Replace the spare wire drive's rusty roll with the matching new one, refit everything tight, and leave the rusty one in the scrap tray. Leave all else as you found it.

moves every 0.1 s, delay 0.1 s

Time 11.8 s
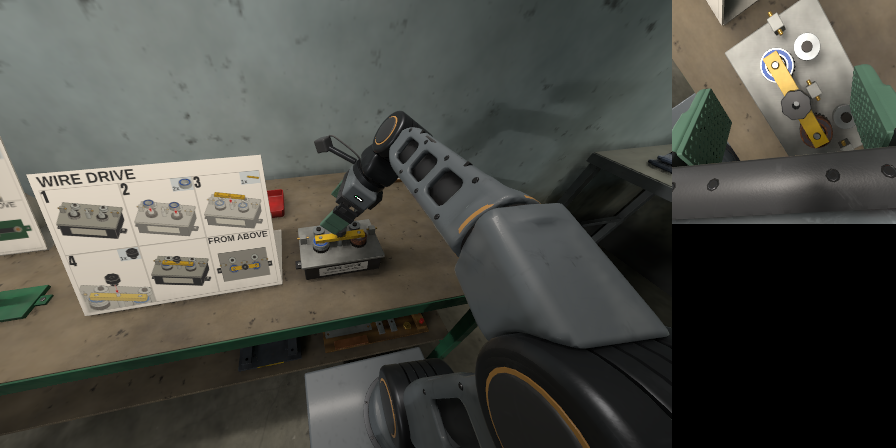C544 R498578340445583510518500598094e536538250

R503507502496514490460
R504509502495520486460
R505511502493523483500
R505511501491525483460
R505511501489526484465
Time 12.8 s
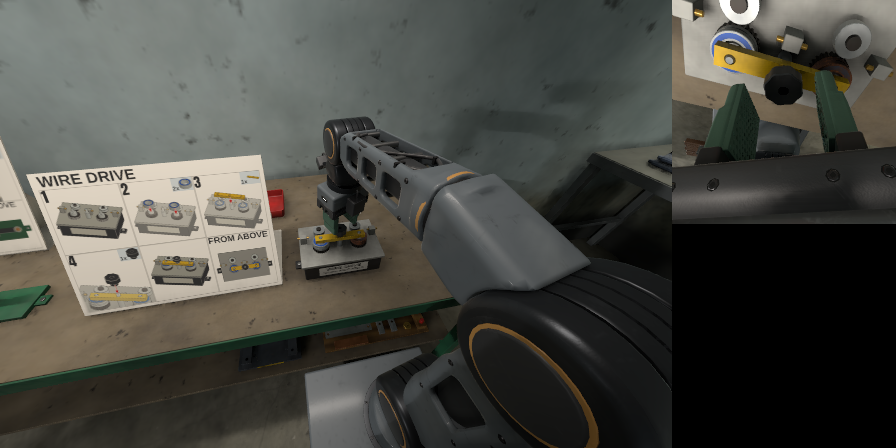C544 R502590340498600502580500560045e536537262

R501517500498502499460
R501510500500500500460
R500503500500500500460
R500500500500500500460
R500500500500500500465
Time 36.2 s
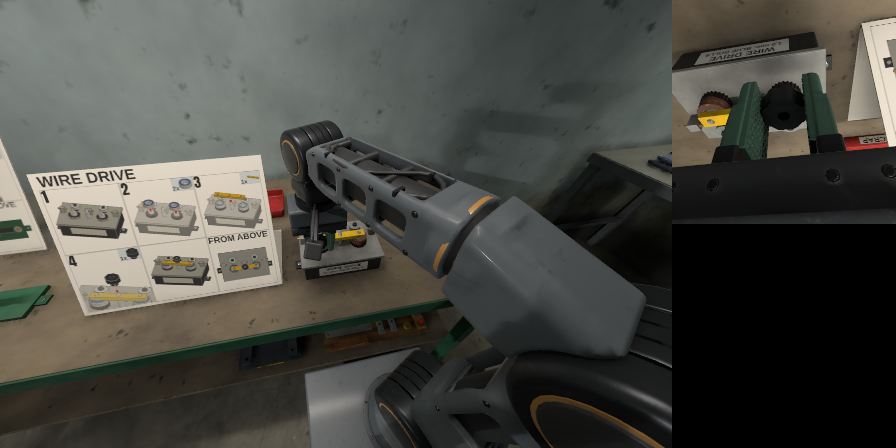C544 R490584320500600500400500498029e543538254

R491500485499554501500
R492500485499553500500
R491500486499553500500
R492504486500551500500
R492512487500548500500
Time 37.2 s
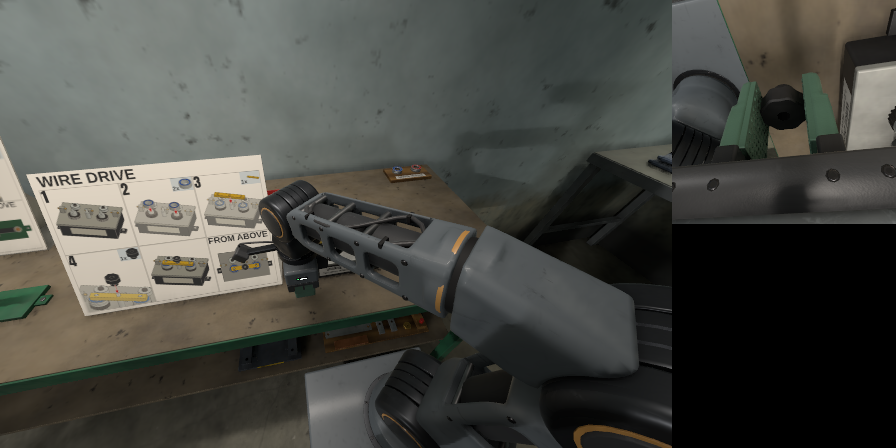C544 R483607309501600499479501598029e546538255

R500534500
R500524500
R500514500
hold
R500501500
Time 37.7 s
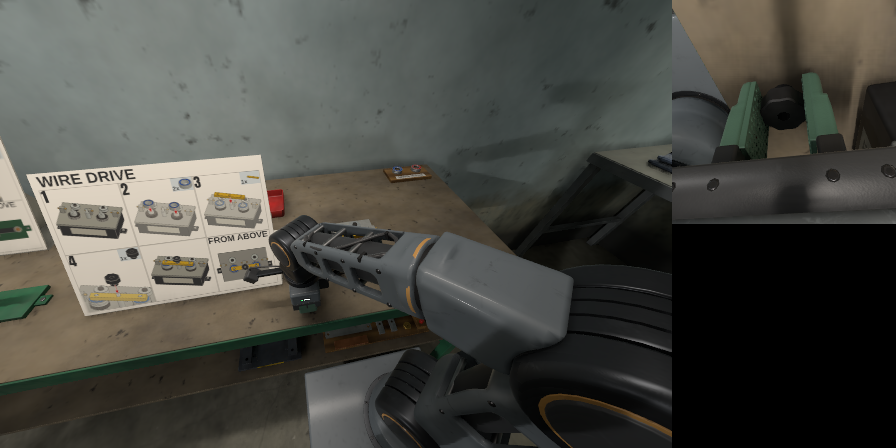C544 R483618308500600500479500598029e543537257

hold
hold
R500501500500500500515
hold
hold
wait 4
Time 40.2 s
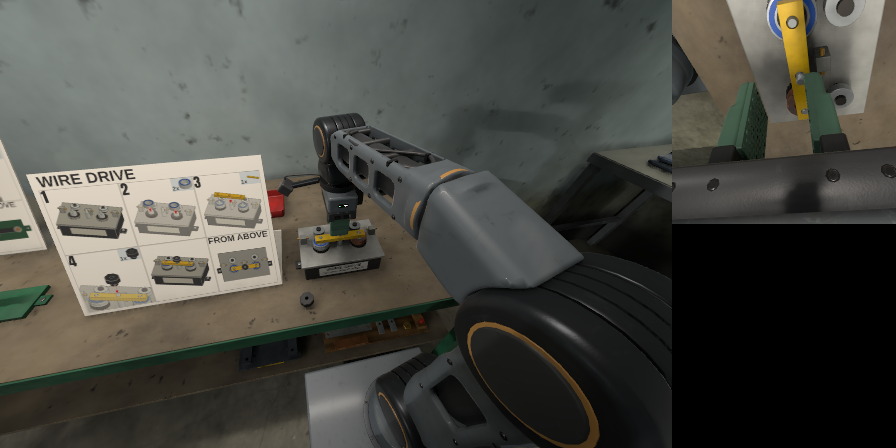C544 R501588339499600499479501598032e536537262

R502520503
R501517501
R500514501
R500510500
hold
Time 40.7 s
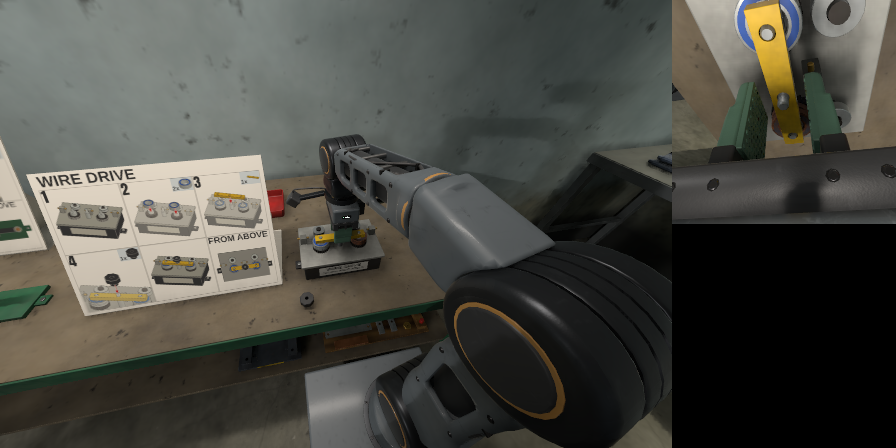C544 R502597340500600500479500598032e535537263

hold
R500500500500500500468
hold
hold
hold
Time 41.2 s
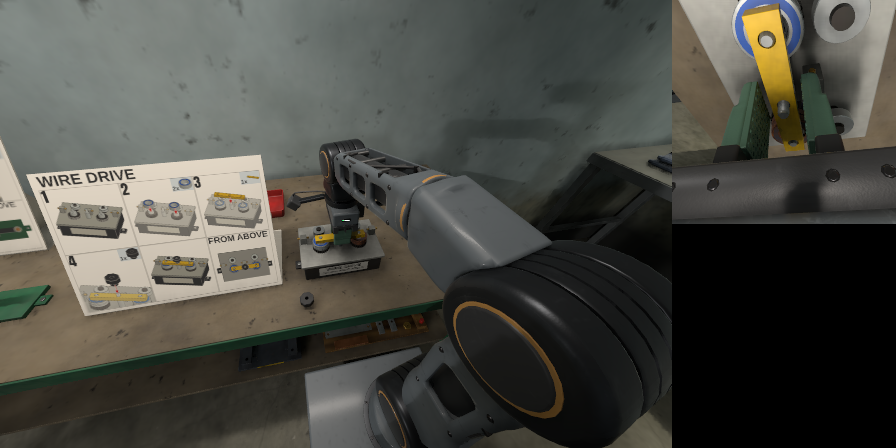C544 R502598340500600499479500598018e535537263

hold
hold
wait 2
R500493500
R500487500
R500482500
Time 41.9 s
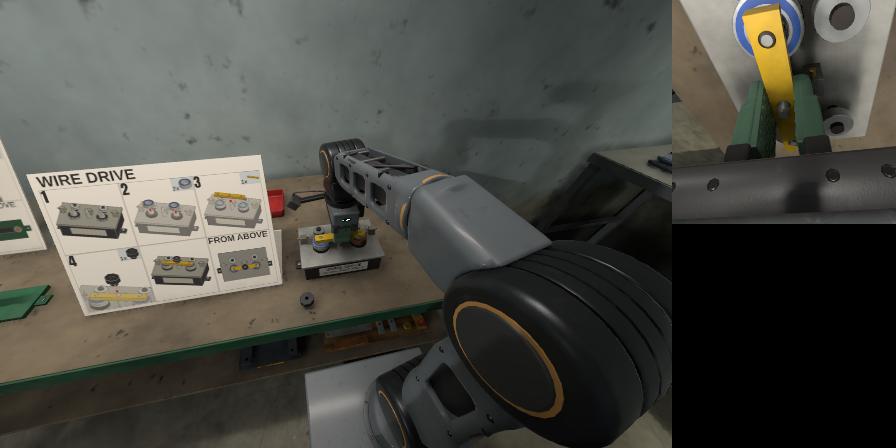C544 R502596340500600500479500598017e535537263

R500479499
R502478494
R503480486
R506487471
R509496457
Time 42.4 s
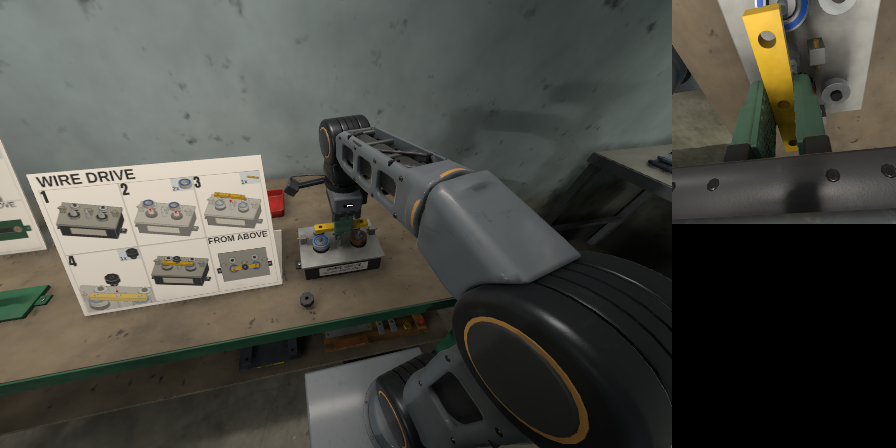C544 R503586336500600500479500598017e538537256

R510506453
R509515456
R506530469
R503542482
R501549493
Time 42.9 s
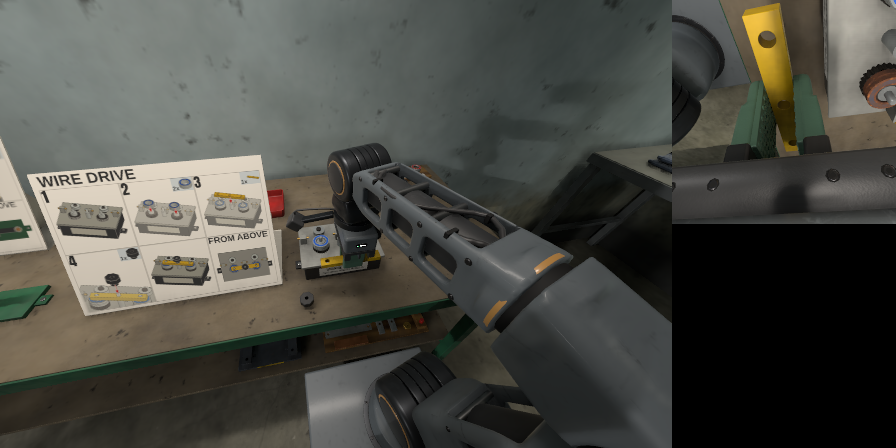C544 R507595315500600500479500598017e548542240

R501549498
R500543500
R500533500
R500521500
R500513500
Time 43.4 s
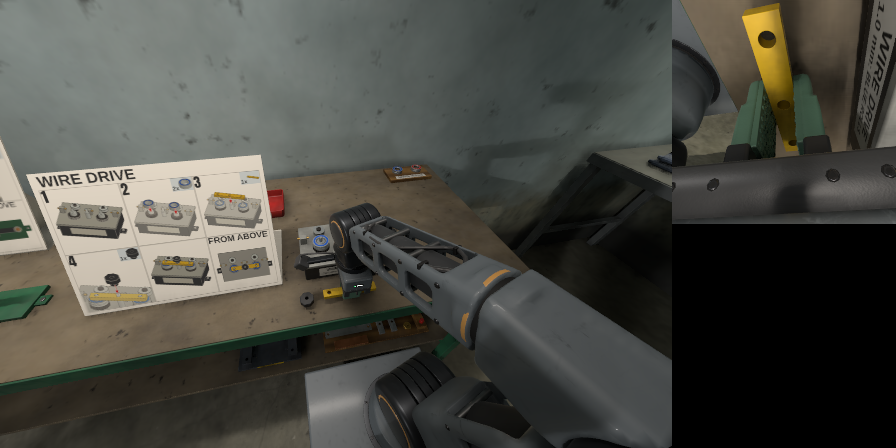C544 R507617314500600499479501598017e546540243

R500506500
hold
hold
R500501500500500500517
hold
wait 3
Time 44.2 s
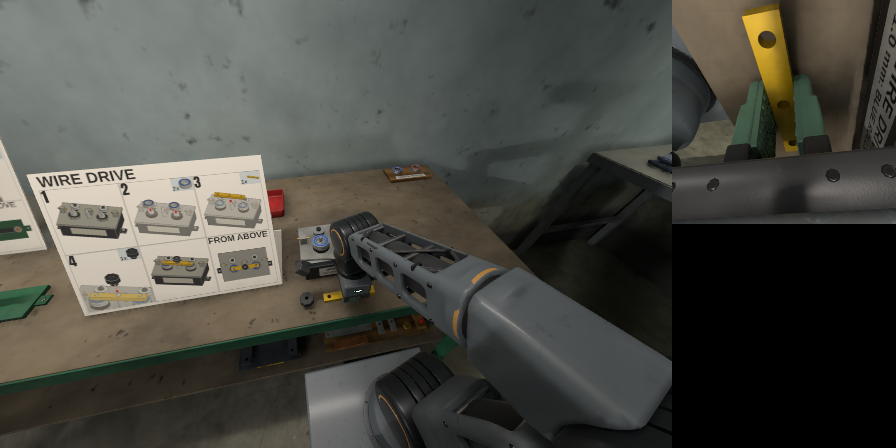C544 R507619314500600500479500598022e546540244

hold
hold
hold
R500495500
R500485500
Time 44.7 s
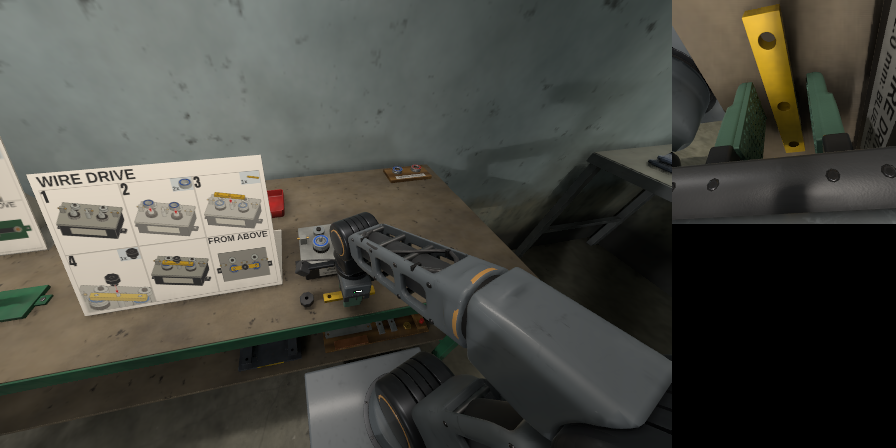C544 R507619314500600500479500598034e546540244

R500472501500503502500
R500459504499509504500
R500453507499516508500
R500453511500524512500
R501459515501528514500
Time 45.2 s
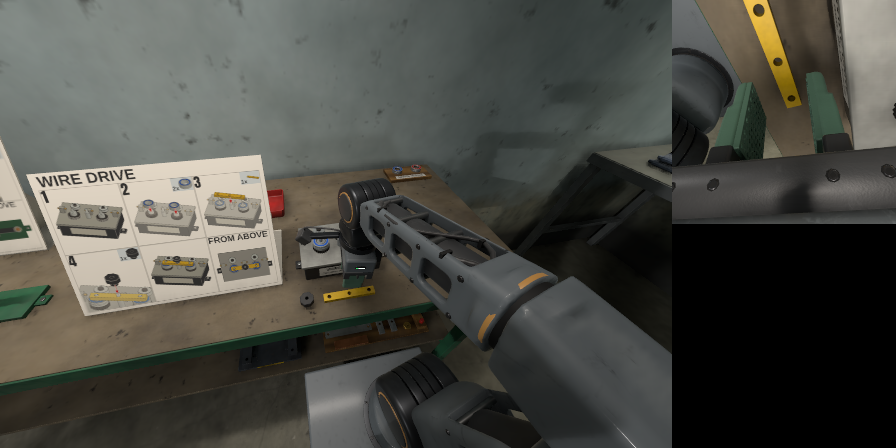C544 R507597317488599501502499600034e545542238

R501469519502529514500
R502478523503530514514
R503486525505530514500
R504493527507529513500
R504497527508527512500
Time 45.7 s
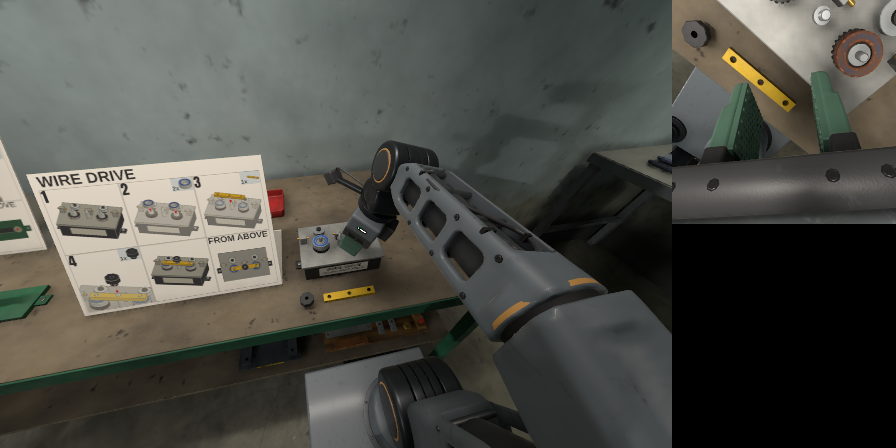C544 R508586329468592521554500584048e540542235

R503499519506519507500
R501500508
R500501501501501500500
hold
R500500500
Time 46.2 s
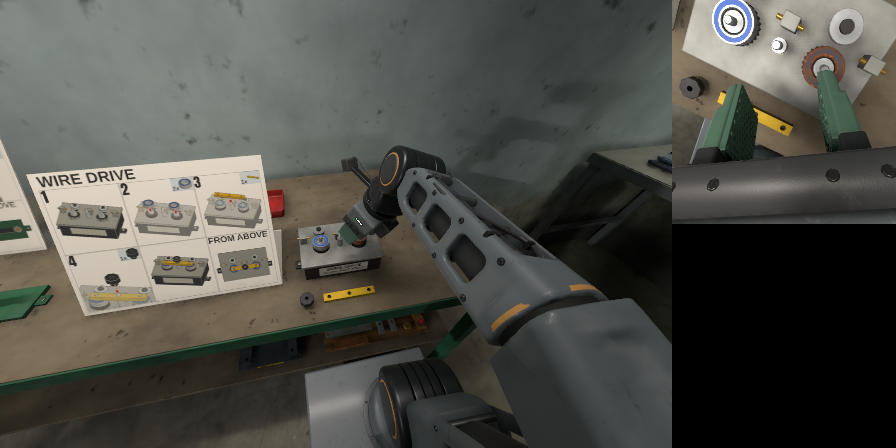C544 R509586334466589531568500574048e539543235

R501500504501503501500
R502501510502509503500
R503502516504516504500
R505502522506521504500
R505502522506521504500
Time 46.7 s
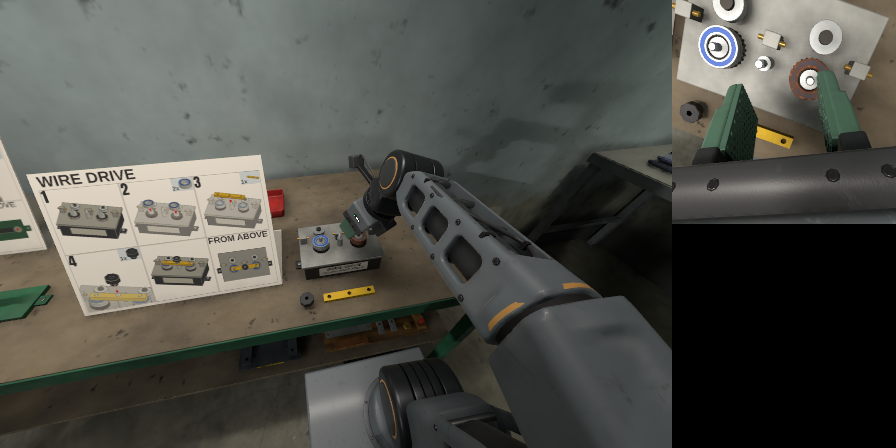C544 R510587341470585543582500557048e539542235

R504502518505518503500
R503501512504512502500
hold
hold
hold
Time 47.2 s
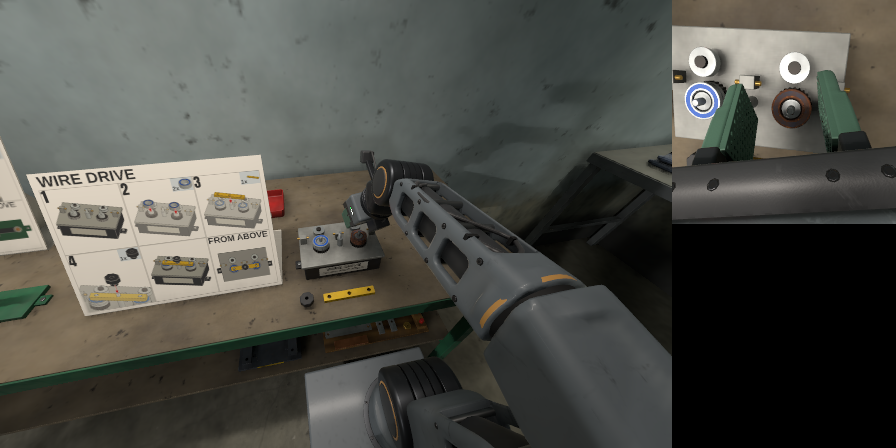C544 R511587346476581553591500542048e540542237

R500507500499500499500
R500515500499501499500
R500520499
R501521499
R501519499
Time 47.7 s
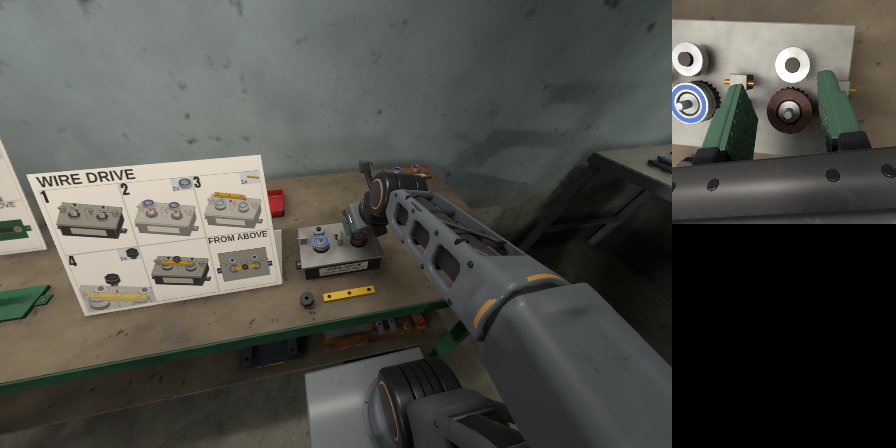C544 R512595346477582552591500541048e540542238

R500515500
R500508500
R500503500
hold
R500500500500500500460
R500500500500500500460
R500500500500500500460
hold
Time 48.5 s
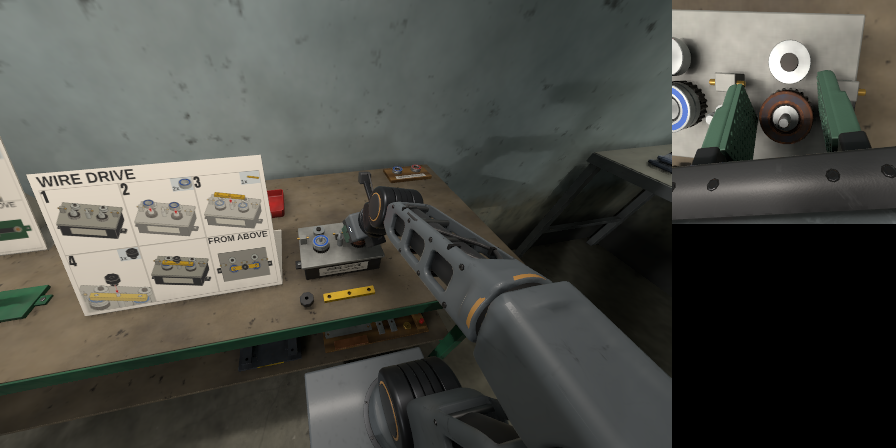C544 R512599346477582552591500541048e540541238

hold
R500500500500500500460
hold
hold
R501494500
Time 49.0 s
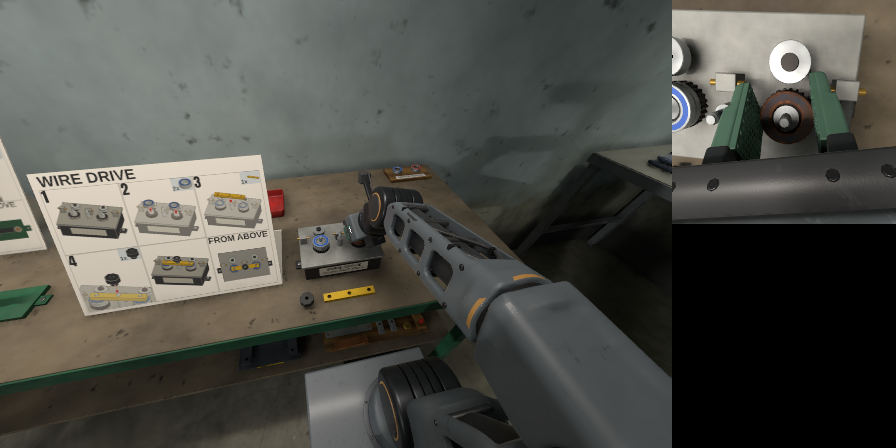C544 R512599346477582552591500541038e540541238

R501487500
R501481500
R499477500
R494474503500498500500
R486475509500494500500
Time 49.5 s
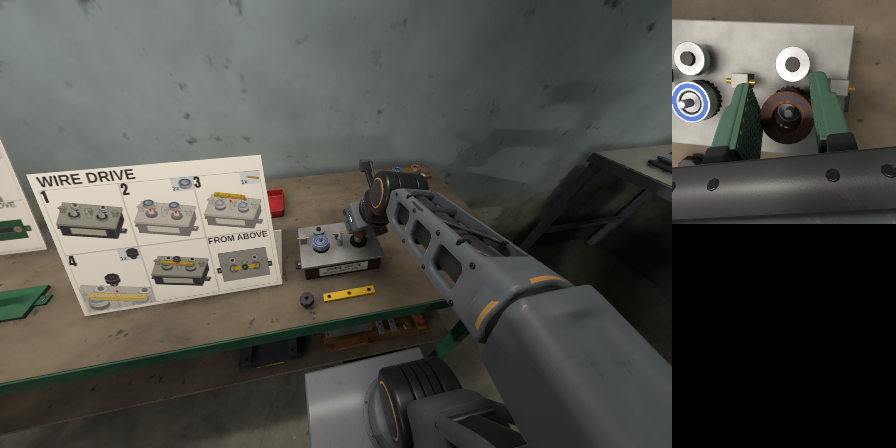C544 R511589346476582552591500542038e540542237

R470486520500489500500
R455497530500484500500
R447504535500481500500
R446506536500480501500
R446507535500480501500
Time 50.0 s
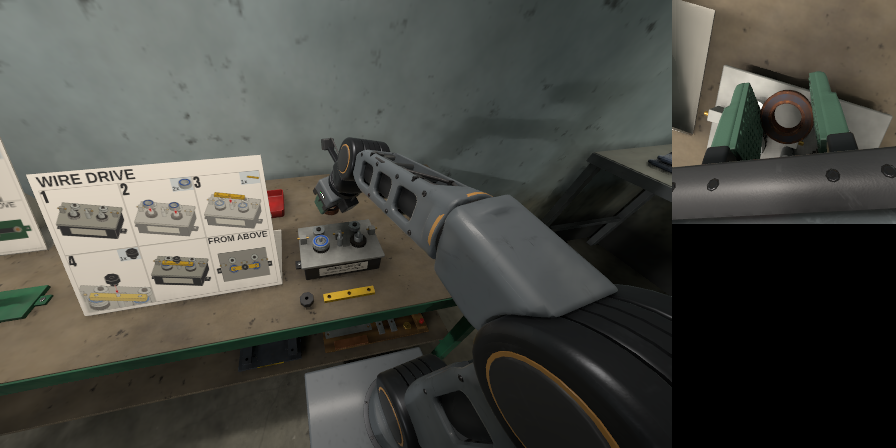C544 R488587361463583542575500566038e536537261

R446509535501481501500
R446510535501481501500
R446511535501480501500
R448512535500480501500
R448513534500481501500
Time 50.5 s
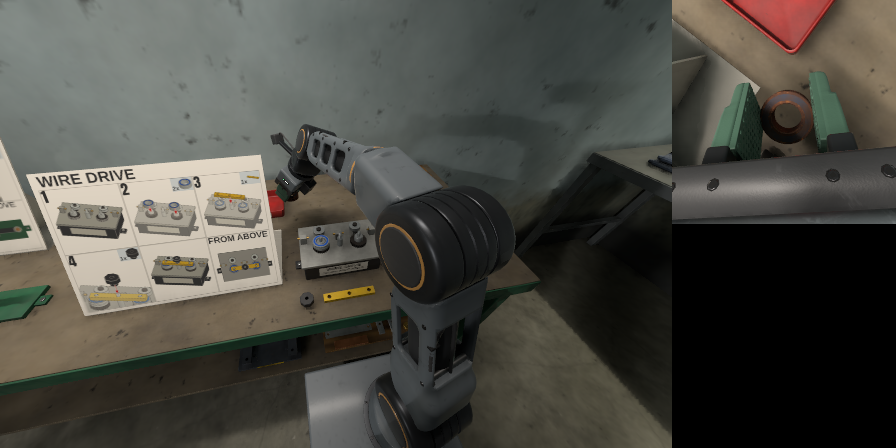C544 R458593380450583526546500589038e521542291

R450513533500482501500
R455511529501483501500
R466508522501487501500
R478505515501492501500
R490501507
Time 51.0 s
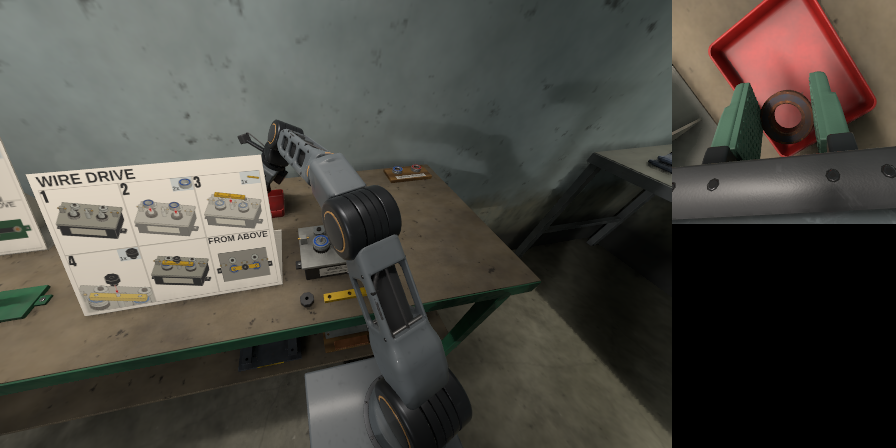C544 R437598393445582512521500598038e507560313

R497501503
hold
hold
R501506501
R501514502
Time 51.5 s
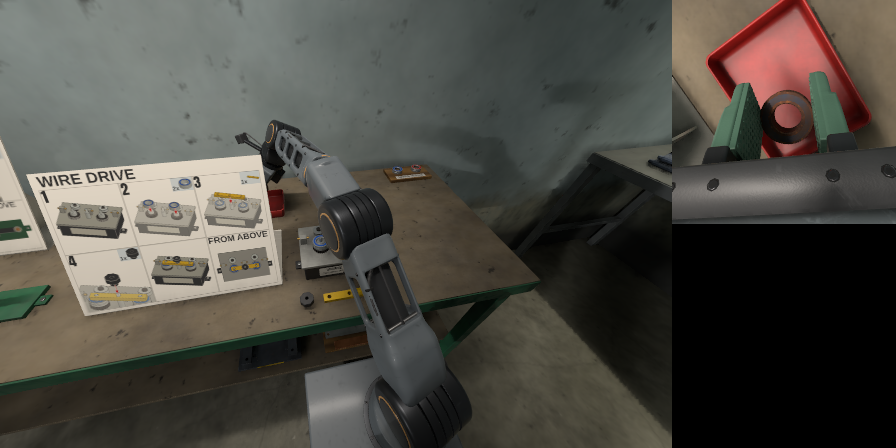C544 R437600394444582512521500598038e506561314

R501525504
R502531504
R502529503
R501523501
R500515500
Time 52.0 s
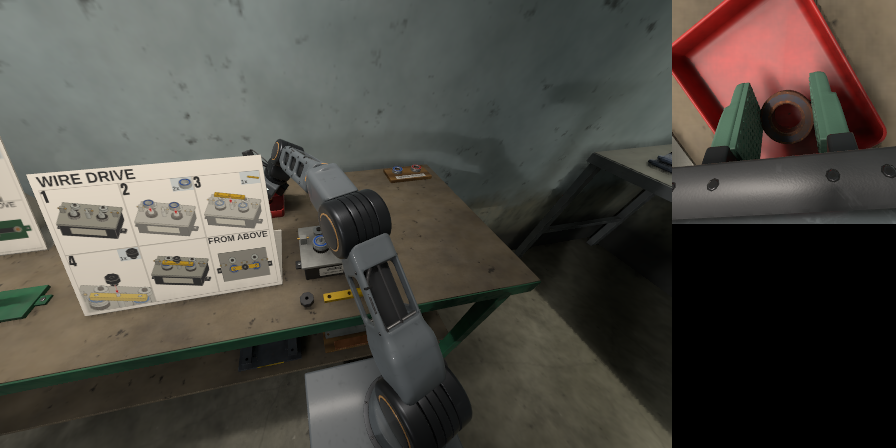C544 R437613395444582512521500598038e506563315

R500509500
R500504500
hold
hold
R500500500500500500514
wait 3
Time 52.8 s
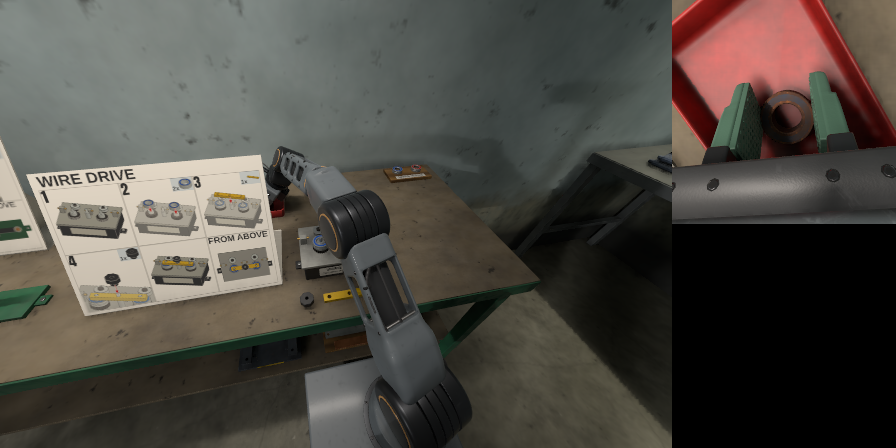C544 R437616395444582512521500598038e506563315

hold
hold
R501499500
R501495500
R500491499
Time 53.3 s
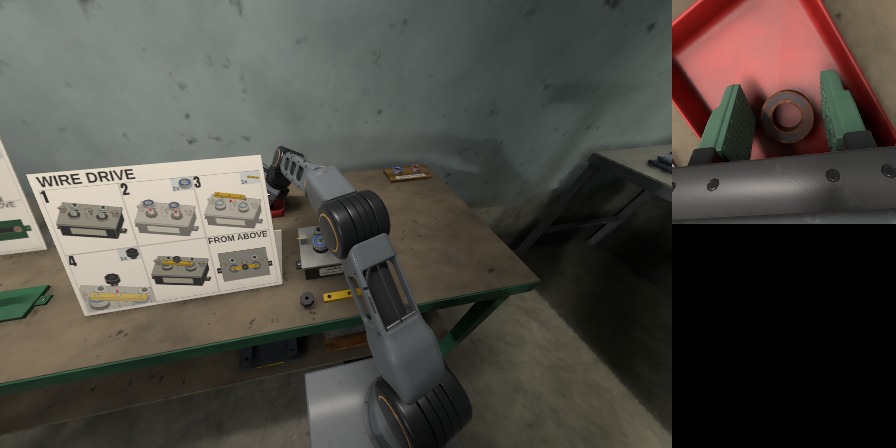C544 R437616395444582512521500598052e506563315

R500484500
R501478500
R508470503500503501500
R517468507500506501510
R533477515500510501500
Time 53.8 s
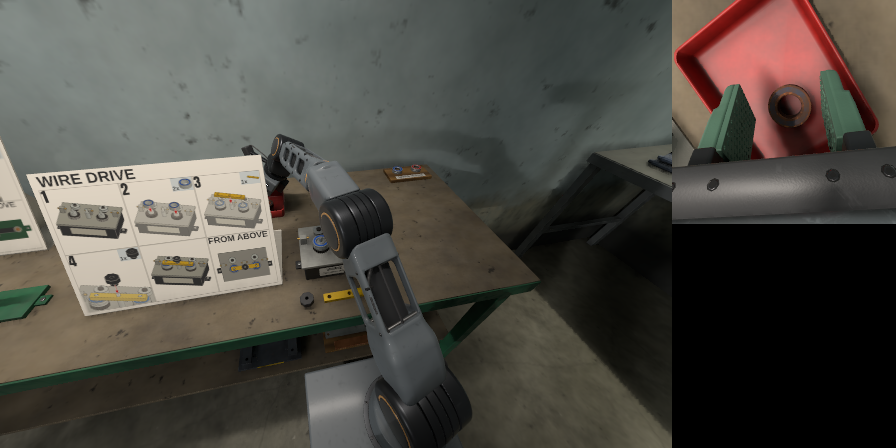C544 R440604396444582514524500597052e508560314

R548490522500515502500
R557498526501517502500
R557499525501518502500
R557500525501518502500
R558500526502518502500
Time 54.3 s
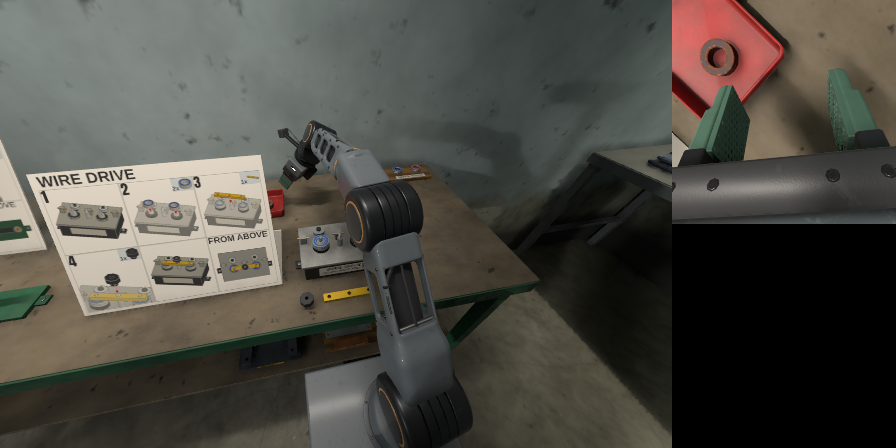C544 R466599408448579530551500586062e520555312

R559501526502518502500
R559501526501518501500
R558500526501518501500
R558500526502518501500
R558500525502518501500
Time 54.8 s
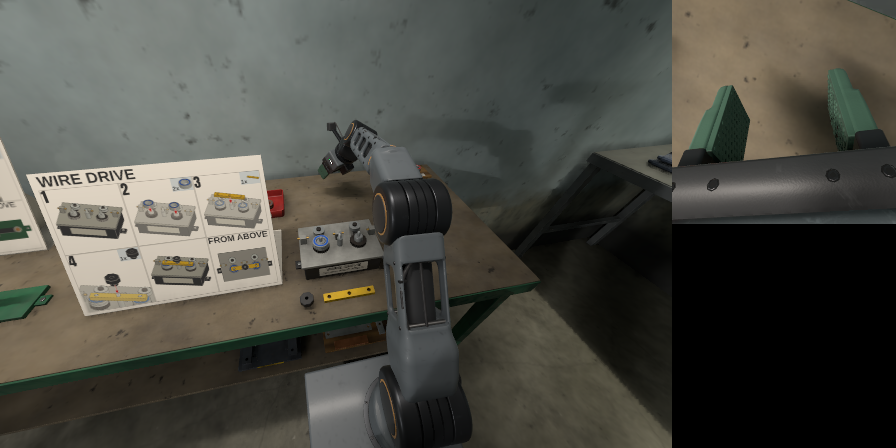C544 R498600423458577549576501564062e530555315

R559500525502518501500
R559500525503518501500
R560501525503519501500
R558500525502518500500
R558500525502518500500
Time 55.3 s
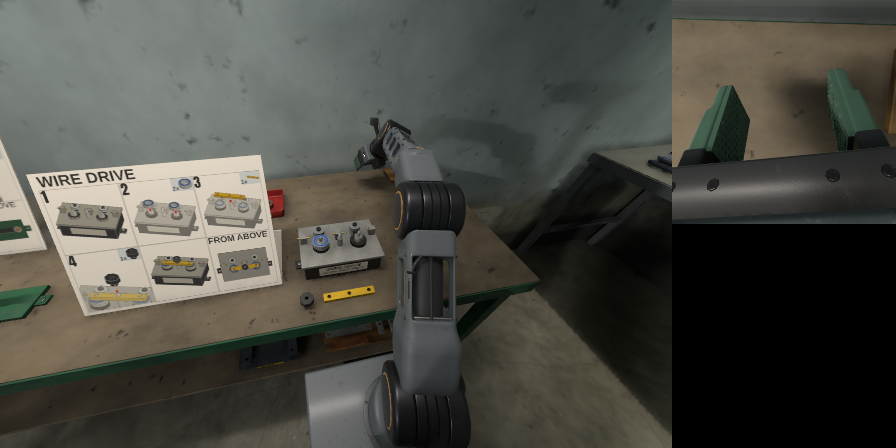C544 R530600437476574563594501535062e538561322

R556501523503517500500
R551500520503516500500
R537500516502512500500
R524500511501508500500
R511500505
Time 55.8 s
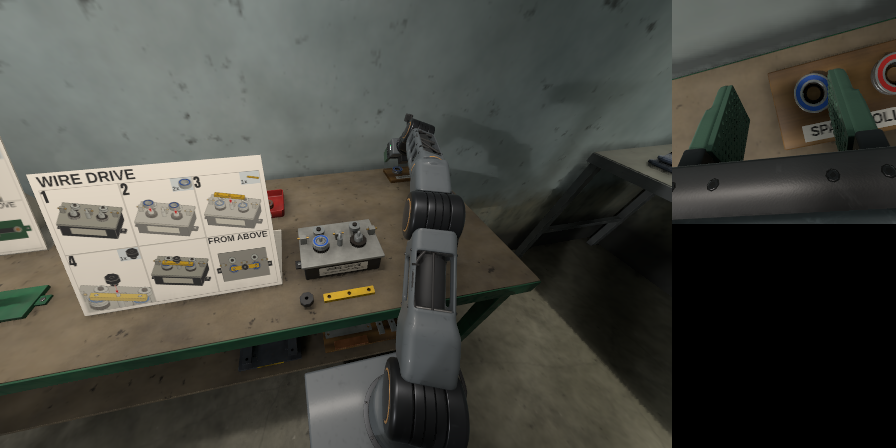C544 R556600448494571570600500509062e545573330

hold
hold
hold
R500500500
R501503502
R503510505
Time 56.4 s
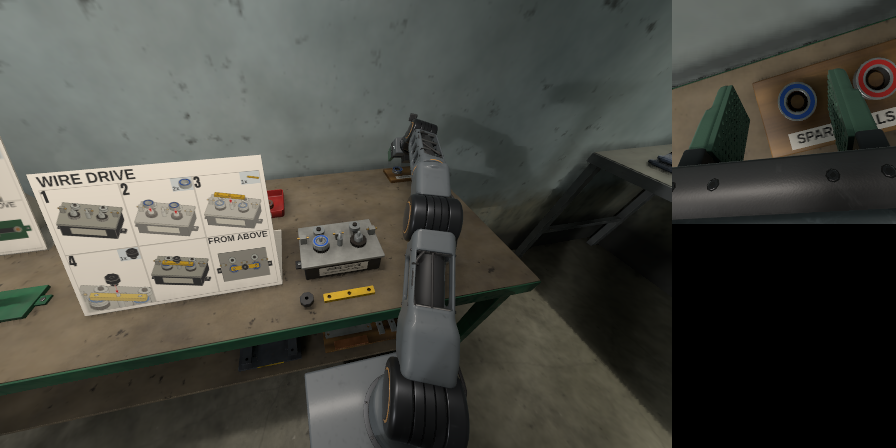C544 R558600449495571570600500507062e546574331

R503518507
R503523506
R502522504501500500494
R501520502
R500513500
